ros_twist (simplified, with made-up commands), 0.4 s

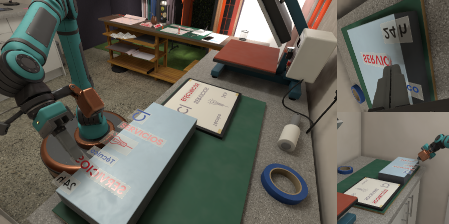R 405 -554 109, 63 -32 -71, -67 24 -70, 0. Camera 652 -794 474, -9 77 -63, 99 16 5

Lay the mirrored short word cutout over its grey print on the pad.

twist: {linear: {x: 0.040, y: -0.014, z: 0.051}, angular: {x: 0.12, y: 0.34, z: -0.02}}
gripper: {position: 0.000}
